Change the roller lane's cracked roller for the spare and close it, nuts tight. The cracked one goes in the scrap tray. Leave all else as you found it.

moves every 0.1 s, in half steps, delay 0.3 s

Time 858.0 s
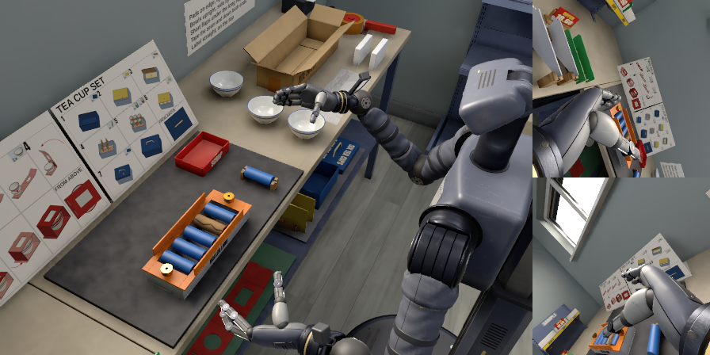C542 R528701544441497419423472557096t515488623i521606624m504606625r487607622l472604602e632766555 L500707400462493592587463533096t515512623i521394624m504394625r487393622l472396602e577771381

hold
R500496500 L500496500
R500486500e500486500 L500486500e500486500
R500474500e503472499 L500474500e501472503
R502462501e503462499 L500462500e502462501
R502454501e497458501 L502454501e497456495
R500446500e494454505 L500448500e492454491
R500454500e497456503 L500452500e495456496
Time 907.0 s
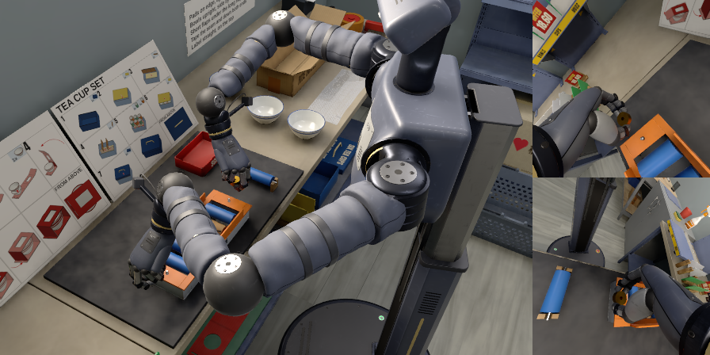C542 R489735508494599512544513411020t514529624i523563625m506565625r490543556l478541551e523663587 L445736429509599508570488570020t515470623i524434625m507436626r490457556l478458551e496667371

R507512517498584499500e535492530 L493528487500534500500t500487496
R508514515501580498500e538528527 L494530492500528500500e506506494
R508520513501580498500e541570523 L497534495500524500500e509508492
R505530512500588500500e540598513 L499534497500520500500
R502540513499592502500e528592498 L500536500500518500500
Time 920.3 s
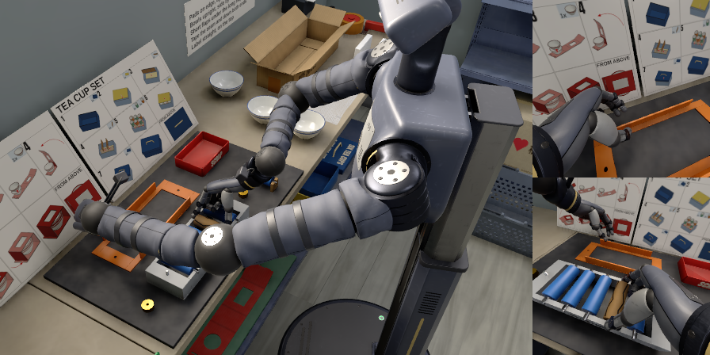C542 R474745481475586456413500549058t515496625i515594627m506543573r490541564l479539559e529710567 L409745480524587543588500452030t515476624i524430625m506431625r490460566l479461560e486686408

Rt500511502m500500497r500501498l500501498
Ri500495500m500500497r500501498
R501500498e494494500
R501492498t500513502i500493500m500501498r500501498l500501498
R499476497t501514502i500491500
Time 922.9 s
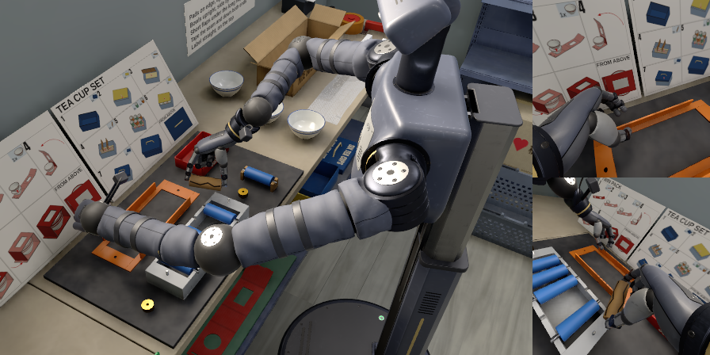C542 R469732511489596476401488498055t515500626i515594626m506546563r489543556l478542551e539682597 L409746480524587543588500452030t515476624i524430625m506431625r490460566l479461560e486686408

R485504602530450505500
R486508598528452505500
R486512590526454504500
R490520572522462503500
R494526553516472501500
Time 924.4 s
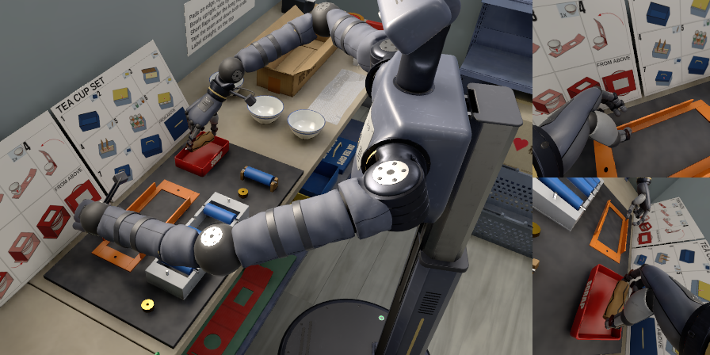C542 R462741557487598512431500428055t515500626i515594626m506546563r489543556l478542551e551669605 L409745480524587543588500452030t515476624i524430625m506431625r490460566l479461560e486686408

R501534498
R501540498
R500536500e491508495
R500526500
R501512498
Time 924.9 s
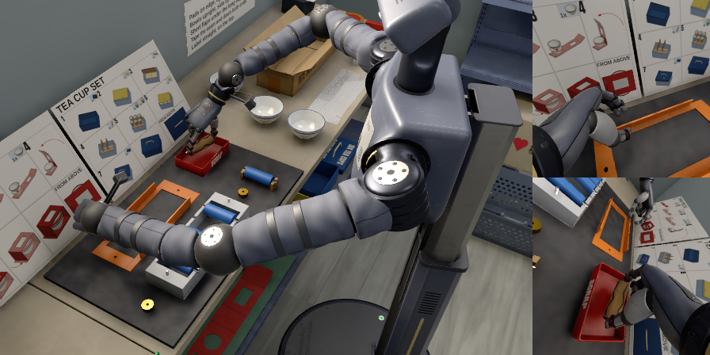C542 R462745557487598512431500428055t515500626i515594626m506546563r489543556l478542551e550670605 L409745480524587543588500452030t515476624i524430625m506431625r490460566l479461560e486686408

hold
hold
hold
Rt501508501i501492501
R501502503t500501500i499500500
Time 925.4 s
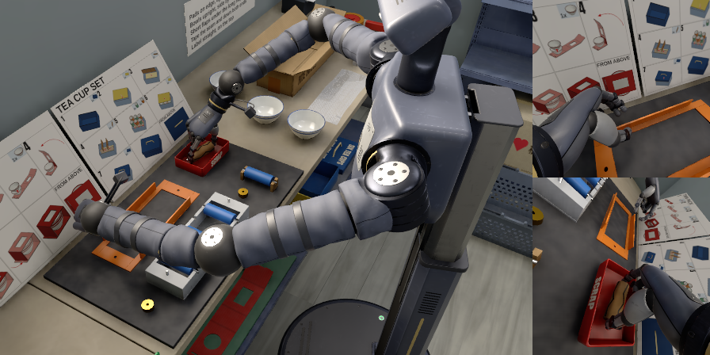C542 R462750557487598512431500428055t514499626i515593626m506546563r489543556l478542551e548672604 L410745480524587544588500452030t515476624i524430625m506431625r490460566l479461560e486686408

Rt500498500i500502500
R500500500t500497500i500502500
R500494500t500497500i500502500
R500486500
R500470500i500503500m500499503r500499502l500499501
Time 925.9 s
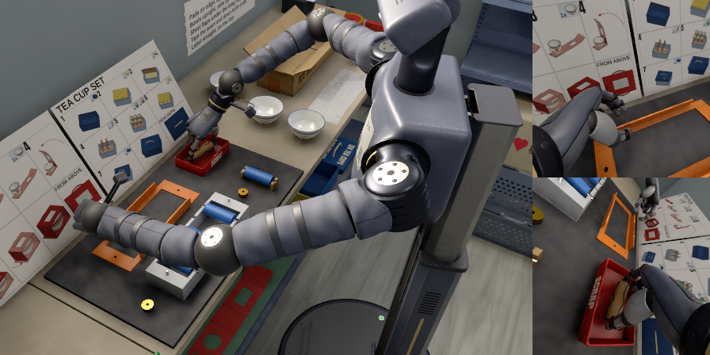C542 R462750557487598512431500428059t514497625i514596626m506546563r489543556l478542551e548672604 L409746480524587543588500452030t515476624i524430625m506431625r490460566l479461560e486686408

R505458497t501498499i501504499m500499505r501497503l501498505
R516454490498498499500t501497499i501504499m500500506r500499505l501499503
R528458484496494499500t501496499m500500506r500499503l501499505
R548470473492490498500m500499505r500500502l501499504
R566484462490488497500m500499504r500500502
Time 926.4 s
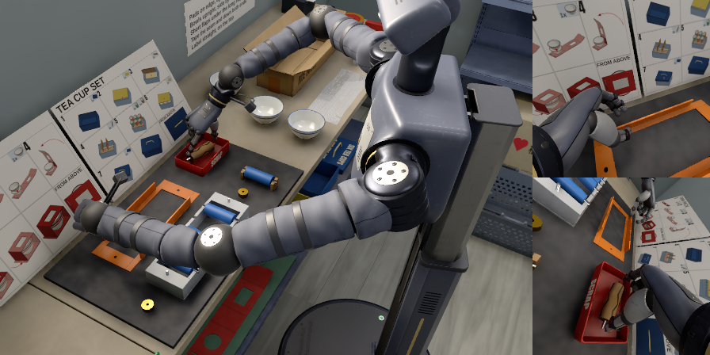C542 R463743557487598512431500428062t514494625i515599626m506544567r490541558l478540554e551669606 L409746480524587543588500452030t515476624i524430625m506431625r490460566l479461560e486686408

R581494454489486496500i500501500r500500502l500499502e540496513
R590500448487484496500r500500502e546494514
R590502446485482495500m500500501r500500502l500500501e543498511
R590502446485482495500r500500502
R579502454487484496500r500500502
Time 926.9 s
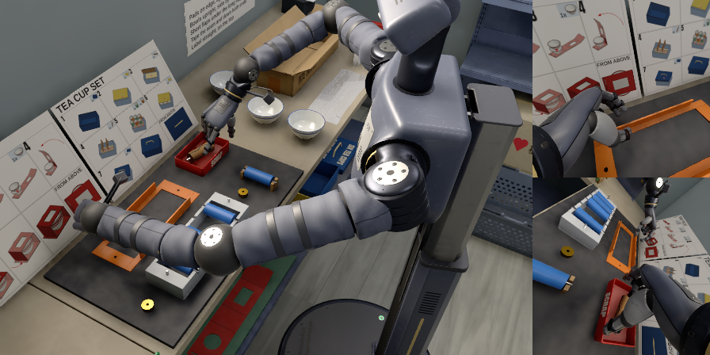C542 R478738548488599504438496422067t515491624i515602625m506544573r490541562l479539558e559667609 L409745480524587543588500452030t515476624i524430625m506431625r490460566l479461560e486686408

R567502460490488497500
R549502471492492498500
R531502482495494496500
R513502492
hold
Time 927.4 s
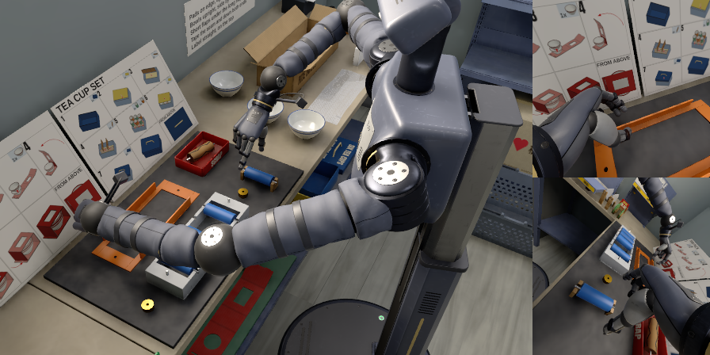C542 R501738534492599490450487414068t515491624i515603625m506544574r490541565l478539559e570667611 L409745480524587543588500452030t515476624i524430625m506431625r490460566l479461560e486686408

R501500498
hold
hold
hold
R499500502i501501500m500500504
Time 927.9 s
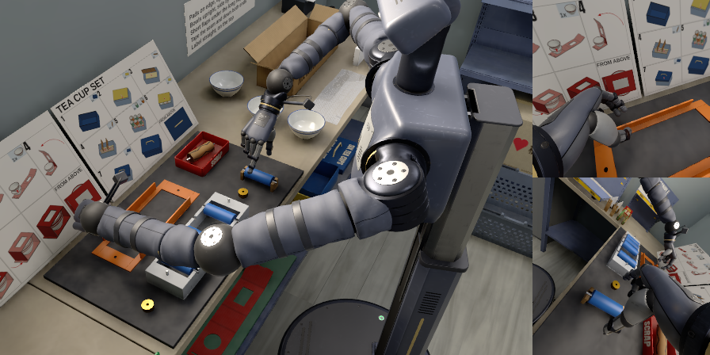C542 R505738531494599488452486413068t515491624i515603625m506544574r490541565l478539559e571668611 L409746480524587543588500452030t515476624i524430625m506431625r490460566l479461560e486686408

Rt500499500i504502500m499505522
Rt500498500i507502500m499523542
Rt500498499i507502500m500554543
Rt500498499m501555525
Rm501535506
Rt500499500m501515500
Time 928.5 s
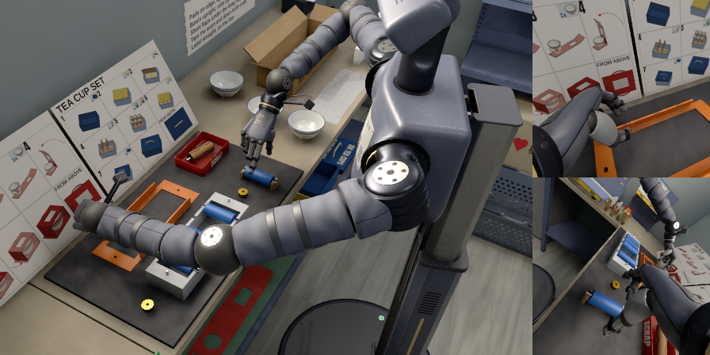C542 R505738532494599488452486413082t515489623i522605625m505568619r490541565l478539559e571668611 L409745480524587543588500452030t515476624i524430625m506431625r490460566l479461560e486686408

hold
hold
R501504498t500511502i500494501m500494500
R501510498t500512502i500488501m500488500
R503518499t500513501i500490500m500489500
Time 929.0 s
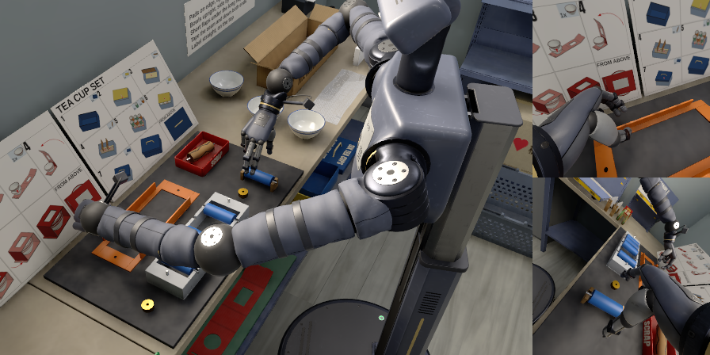C542 R505738532494599488452486413096t515487623i524605625m506606626r490541565l478539559e571668611 L409745480524587543588500452030t515476624i524430625m506431625r490460566l479461560e486686408

R503526499499500502500t500510500i500494499m500489500
R501532496t500509499i500492499m500489499
R501536496t500510500i500490500m500488500
R500532500t500511500i500489500m500488500
R500528500t500511500i500489500m500488500
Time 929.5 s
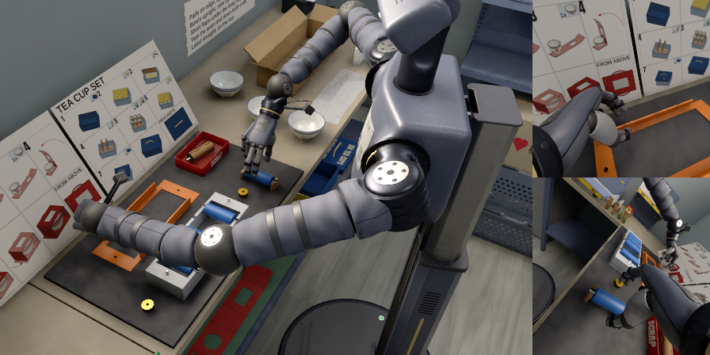C542 R505743531493599488452486413072t515505625i523591626m506591626r490541565l478539559e571669611 L409745480524587543588500452030t515476624i524430625m506431625r490460566l479461560e486686408

R500520500t500509500i500489500m500488500
R500512500t500509500i500487500m500488500
R500506500t500510500i500487500m500489500
Rt500511500i500494500m500498500
Rt500502499i500498499m500497499
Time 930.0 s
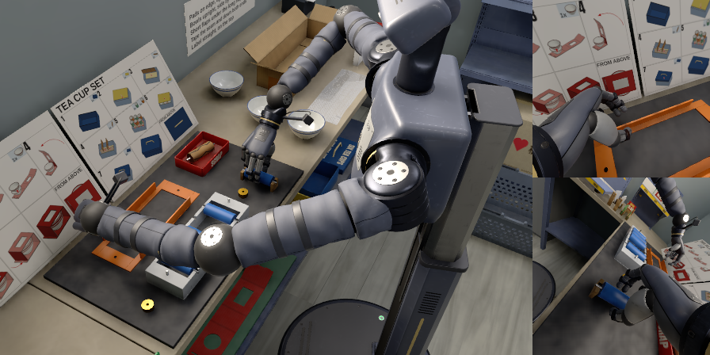C542 R505751531493599488452486413037t515520625i523573626m506571625r490541565l478539559e568672610 L409745480524587543588500452030t515476624i524430625m506431625r490460566l479461560e486686408

Rt501508497i499495498m500494497r500500499l501500499
Rt501514495i499491497m500491496r500500497l501500497
Rt501516495i499490497m499490496
Rt501515496r500500497l501500497
Rr500500497
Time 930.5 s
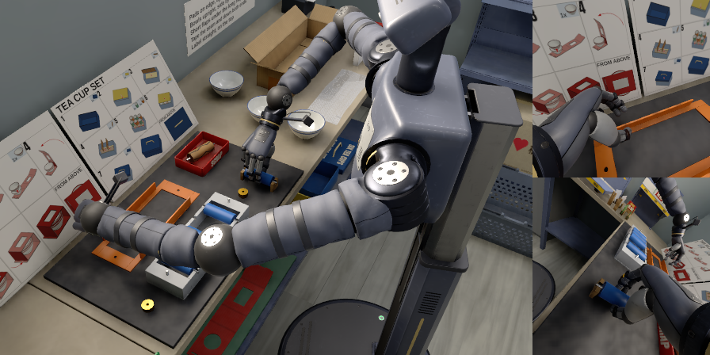C542 R505751531493599488452486413027t515525624i524567626m507567625r490541564l479539558e568673610 L409746480524587543588500452030t515476624i524430625m506431625r490460566l479461560e486686408

Rm500491497l501501498
Rr500500497l500500498
hold
Rr500501497l500500498
R502498501
R502492501
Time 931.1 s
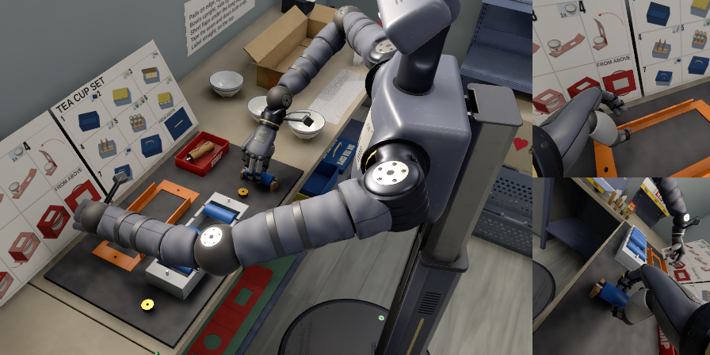C542 R505751531493599488452486413027t515525624i524567625m506567625r490540559l479539554e568673610 L409746480524587543588500452030t515476624i524430625m506431625r490460566l479461560e486686408

R502484501r499501499l500501499
R500466500e507482504
R499448497e509476505
R493438487r500501499l500501499
R485436474
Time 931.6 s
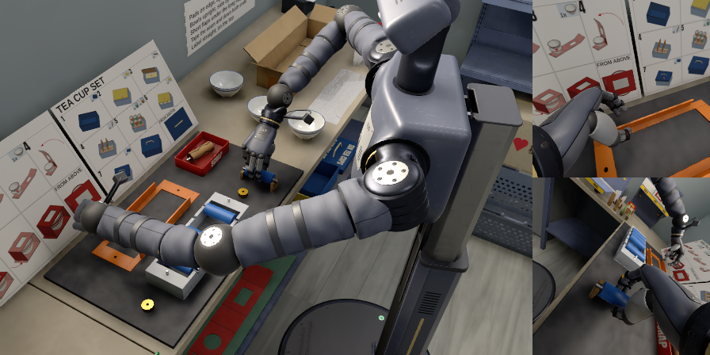C542 R505749531493599488452486413027t515525624i524567625m506567625r490542557l479540552e568672610 L409745480524587543588500452030t515476624i524430625m506431625r490460566l479461560e486686408

R473448454
R461464436
R452482420
R445494409e392516458
R442498404e391516447
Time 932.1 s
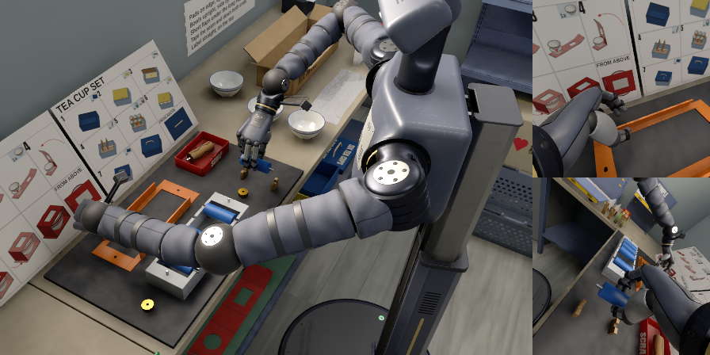C542 R500733521493599488452486413027t515525624i524566625m507567625r490543556l478542551e561669609 L410745480524587543588500452030t515476624i524430625m506431625r490460566l479461560e486686408

R442498404e400522439
R443500407e408520433
R446502410
R452508420
R462518434
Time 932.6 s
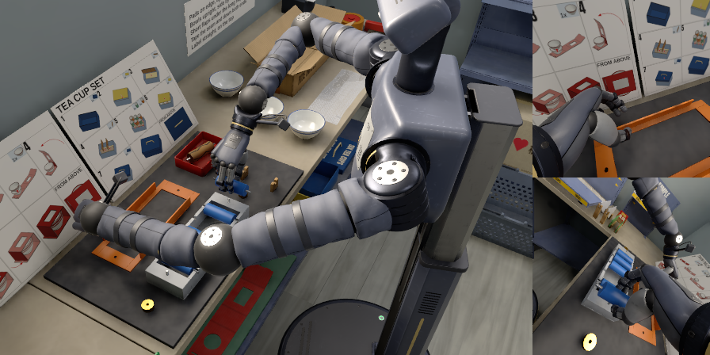C542 R484732495494599488452486413027t515525624i524566625m507567625r490543556l478542551e532674593 L409746480524587543588500452030t515476624i524430625m506431625r490460566l479461560e486686408

R474526456
R484530476
R495528490
R499520497
hold
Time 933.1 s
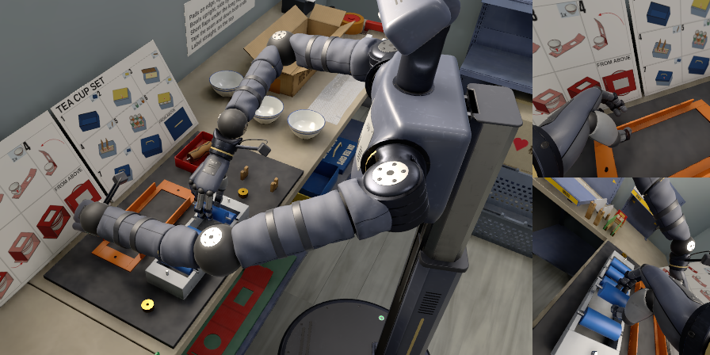C542 R474738479493599488452486413027t515525624i524566625m507567625r490543556l478542551e519679579 L409746480524587543588500452030t515476624i524430625m506431625r490460566l479461560e486686408

R501502503
hold
R500500500
R500500500
R500502500
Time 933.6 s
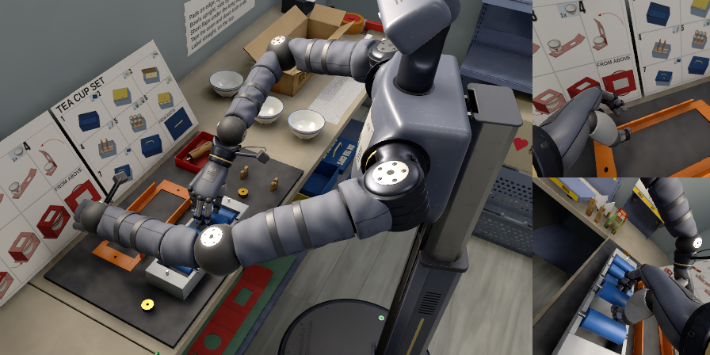C542 R474741479493599488452486413027t515525624i524566625m507567625r490543556l478542551e519681578 L409745480524587543588500452030t515476624i524430625m506431625r490460566l479461560e486686408

R499506502
R499514502
R500522500
R500522500
R502518501
R500514500t502516497r500501500
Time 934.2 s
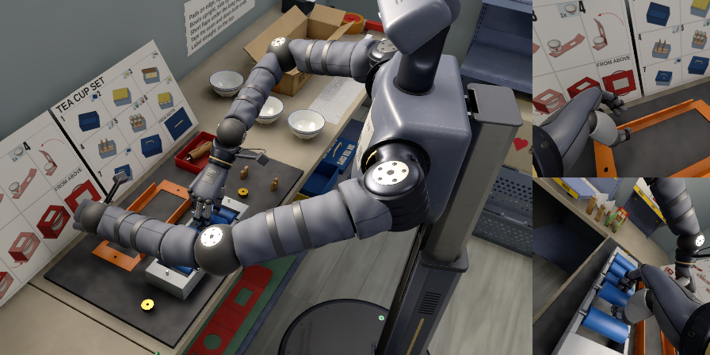C542 R474743479493599488452486413027t515525624i524566625m507567625r490543556l478542551e520682578 L409745480524587543588500452030t515476624i524430625m506431625r490460566l479461560e486686408

R500508500
hold
R500508500
Re497496497
hold
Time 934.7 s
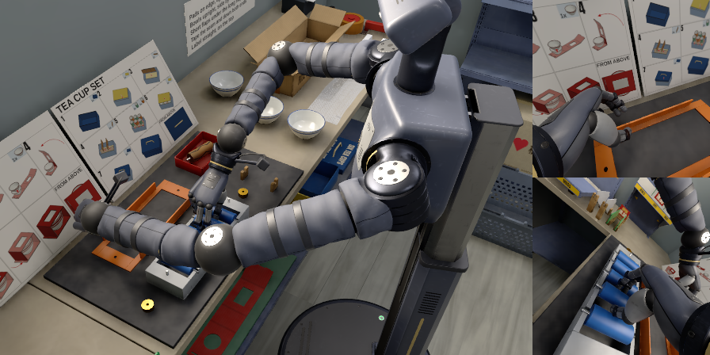C542 R474746479492599487452485413027t516524624i524566625m507566625r490543556l478542551e520685578 L410745480524587543588500452030t515476624i524430625m506431625r490460566l479461560e486686408

hold
hold
R502506501t501510498i499495499m500496499
R502504501t500502500i500499500m500499500
Rt500499500i500501500m500501500
Rt500498500i500502500m500502500
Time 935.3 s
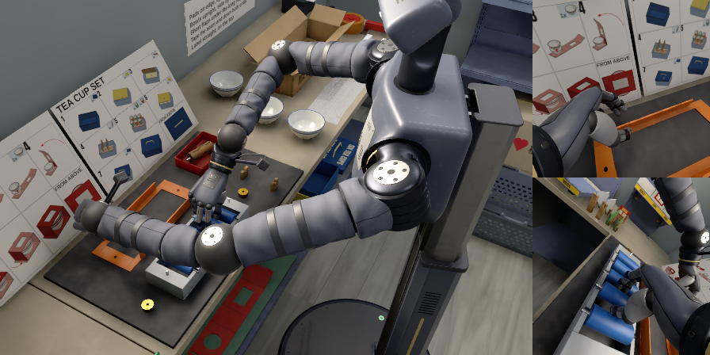C542 R474746479492599487452485413027t516524625i524566625m507566625r490543556l478542551e520684578 L410745480524587543588500452030t515476624i524430625m506431625r490460566l479461560e486686408

R501502503
R501496503501502498500
R499482502
R497466503499506497500t500498500m500499499
R493458510495518496500t500499500m500500499r500499501l500500501
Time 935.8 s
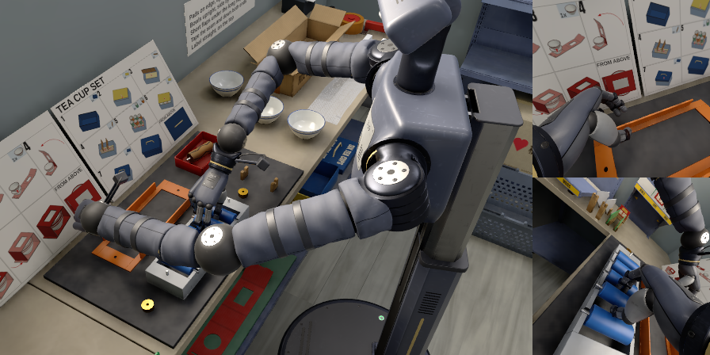C542 R474746479492599487452485413030t516523625i524569625m507568625r490543556l478542551e520684578 L409745480524587543588500452030t515476624i524430625m506431625r490460566l479461560e486686408

R486460517489530495500t500501500m500501500r500498503l500499504
R478470523484544491500t500502500r500497505l500499503
R471482531481558488500r500499506l501498505
R470490535477566487500l501500503
R468494536475570486500r500501503l500500503e532548506
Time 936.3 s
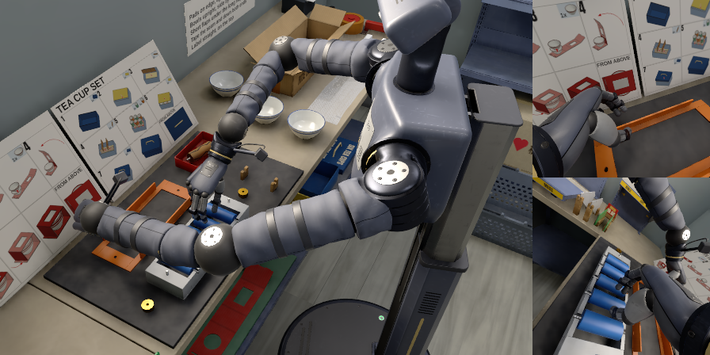C542 R471737482494598483437483424031t516522625i524569625m507569625r490542558l478541553e523684582 L409745480524587544588500452030t515476624i524430625m506431625r490460566l479461560e486686408

R468496536475570486500r500500502l500500502e524544497
R468496536475572486500r500500502e519544491
R468496536475572486500
R470498535477570487500r500499501l501500501
R474510530479562487500r500499501
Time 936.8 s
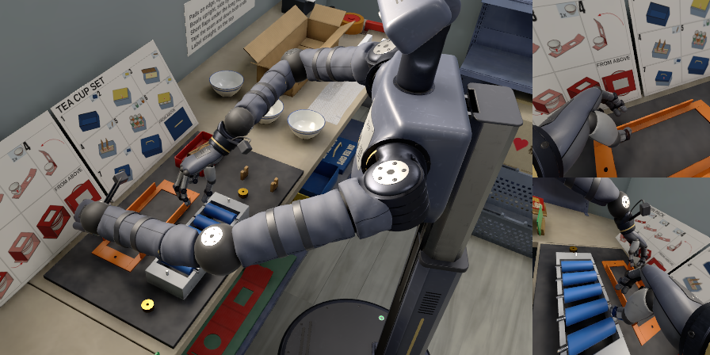C542 R463734490491594467405483475030t516524625i524569625m507569625r490541564l478540558e530694583 L409745480524587543588500452030t515476624i524430625m506431625r490460566l479461560e486686408

R478526524483552488500
R484538516488538492500l500499501e505526478
R491544510493524496500
R496542505
R499532502500502500500
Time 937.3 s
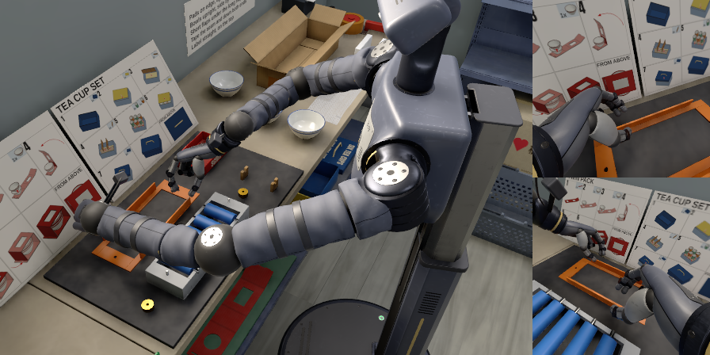C542 R455736499479588457408497538030t516524625i524569625m507569625r490540566l479540559e533706577 L409745480524587543588500452030t515476624i524430625m506431625r490460566l479461560e486686408

R501516498500500500500
R501504498
hold
hold
R500506500t499505500i500496500m500496500 L503508499t500497500i500503500m500504500
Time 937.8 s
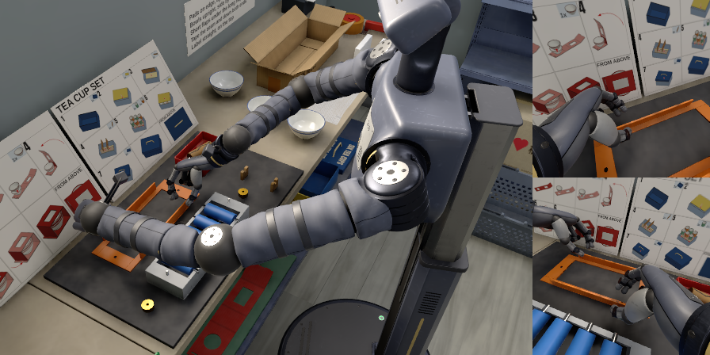C542 R453745500476587456412500548030t516524625i524569625m507569625r490540566l479539560e535710575 L409745480524587543588500452030t515476624i524430625m506431625r490460566l479461560e486686408

R502516501t499506500i500495500m500495500 L503516499t500496500i500504500m500505500
R502524501t500506500i500495500m500495500 L503524499502498501500i500504500m500505500
R502528501t500505500i500495500m500495500 L503528499t500497500i500504500m500505500
R501526498t500505500i500495500m500495500 L501526498t500497500i500504500m500505500
R500520500t500505500i500494500m500495500 L500518500t500497500i500504500m500505500
Rt500505500i500494500m500495500 L500510500t500497500i499504500m500505500
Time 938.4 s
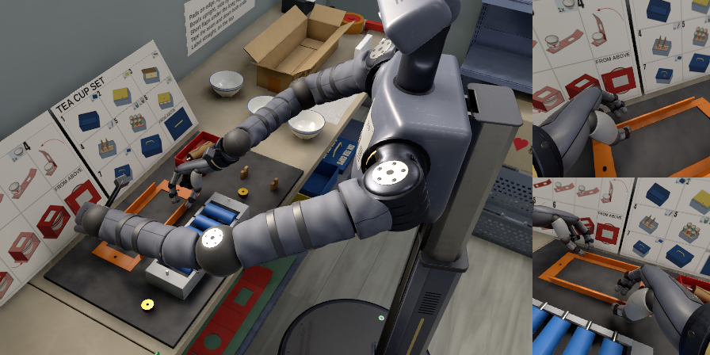C542 R454748500476587456412500548020t515529625i524564625m507564625r490540566l479539560e536711574 L410749480524587544588500452023t515472624i524434625m506436625r490460566l479461560e486688409

R502502501t500505500i500494500m500495500 Lt500497500i499505500m500505500
Rt500505500i500494500m500495500 Lt500497500i500505500m500505500
Rt500505500i500497500m500495500 Lt500496500i500505500m500505500
Rt500502499i499497499m500499499 Li500505500m501500500
Rt501514494i498492496m499494496r500500499l500501498 Lt500496500i500505500m500499499
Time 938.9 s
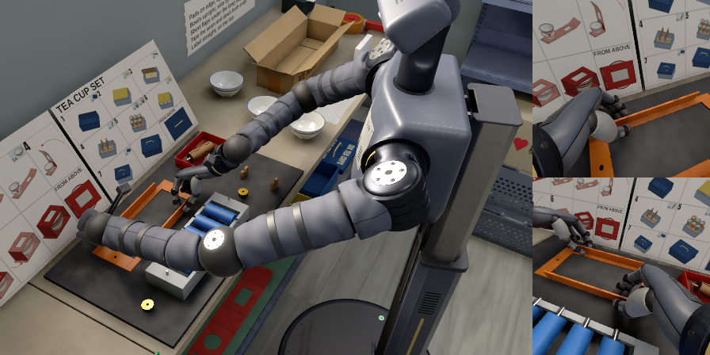C542 R454753500476587456412500548004t515537625i524556626m507556625r490540566l479539560e537713574 L410753480524586544588500453011t515468624i523441625m506444625r490460566l479461560e487691411

Rt503527487i496486494m498488493r500500497l501500497 Lt500496500i500505500
Rt505534482i495483492m498485491l501500497 Lt500496500i500501500
R500498500i496483492r500500497l501501497 L500498500t501489496i498506497m500506498r500500499l500500499
R500488500t505532483i499482491r500500497l501500497 L500490500t502477490i496513494m499512494r500500497l500500497e494486494
R500476500m497487493r500500497l500500498 L500476500t504468483i495518491m499516491l501500497e494480486
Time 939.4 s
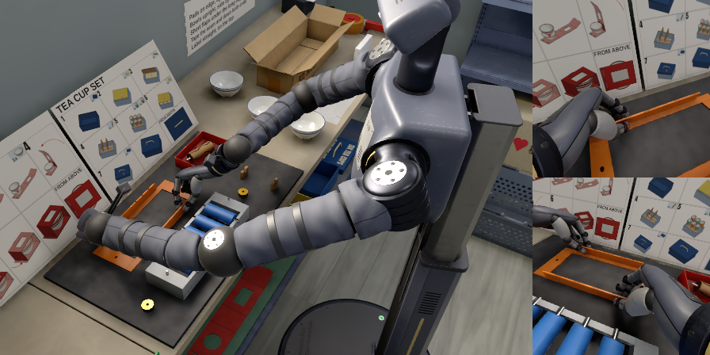C542 R454753500476587456412500548000t515540624i524553625m506554625r490540565l479539558e537713574 L410753480524586544588500453003t515464624i524447626m506445625r490460566l479461560e487691411

R500456500i501483492r500500497l500500498e486480510 L501456498m499514492r500500497e495476477
R505440497e484476512 L503442497i495518491m500514492r500500497l501499497e492468470
R515434492i499483492m496485492r500501497l500501498e485480508 L515434492i494517492
R528438486e488486505 L528436484r500500497l500500498
R548452473e494496498 L547450471500502500500i495518491r500499497l500500498
